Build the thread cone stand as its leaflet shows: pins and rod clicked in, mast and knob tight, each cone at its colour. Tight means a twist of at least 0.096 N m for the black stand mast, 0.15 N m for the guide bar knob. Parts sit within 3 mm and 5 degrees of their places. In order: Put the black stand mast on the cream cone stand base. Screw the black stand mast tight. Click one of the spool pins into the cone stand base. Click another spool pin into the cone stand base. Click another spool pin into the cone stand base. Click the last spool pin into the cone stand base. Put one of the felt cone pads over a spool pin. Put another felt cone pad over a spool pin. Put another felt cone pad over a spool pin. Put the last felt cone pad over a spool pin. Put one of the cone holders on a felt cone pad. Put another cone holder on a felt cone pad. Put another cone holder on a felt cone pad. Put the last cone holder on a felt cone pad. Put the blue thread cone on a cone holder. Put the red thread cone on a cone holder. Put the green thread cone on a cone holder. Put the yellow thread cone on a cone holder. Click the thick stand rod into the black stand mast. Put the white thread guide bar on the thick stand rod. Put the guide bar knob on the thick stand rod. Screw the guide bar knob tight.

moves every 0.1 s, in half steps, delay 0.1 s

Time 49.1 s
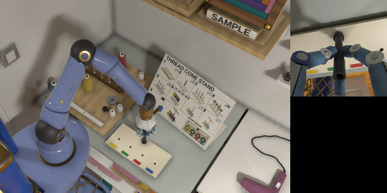C554 R516830440501600500518499402010t500489646i511506646m489509646e457713456

R496500500501546503500
R496500500502528501500
Rt501516491i478495487
hold
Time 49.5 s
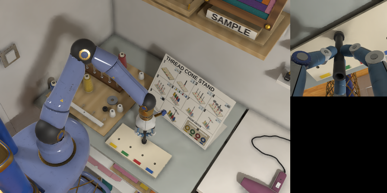C554 R516830440500600500492500400010t500489646i512505646m489510646e456715459

hold
R496500500499516502500t501516491i477496487m517482486
R496500500499534502500
R496500500500540500500t501516491m517481486
R496500500500538500500t501516491e494512519
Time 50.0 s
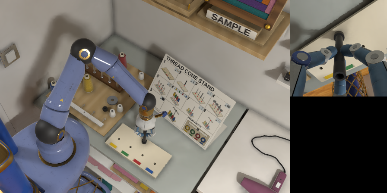C554 R516830440500600500483500401010t500489646i512505646m490510646e456716460

R496500500500524500500t501516491i476497487
Rt502516491m515480486
Rt502516491i475498487
Rt502516491
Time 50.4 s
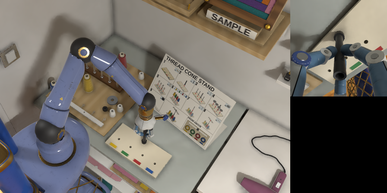C554 R516830440501600500461500408010t500489646i513505646m491510646e455717463

R496500500499500502500t502516491i475499487
R496500500499506502500t502516491
R496500500499512502500t502516491i474499487m514479486
R496500500502516501500t502516491
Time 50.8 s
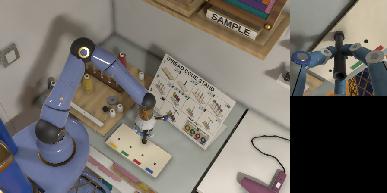C554 R516830440500600499460499409010t500489646i513505646m491510646e455718463

R496500500502516501500t502516491i474500487
R496500500500510500500t502516491m514478486
Rt503516491
Rt503516491i473501486
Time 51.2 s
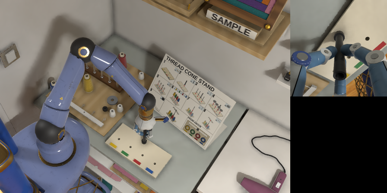C554 R516830440501600500450500413010t500489646i513505646m491510646e455718464

Rt503516491m513478486
R500500500500500500500t503516491
Rt503516491
Rt503516491m514477486
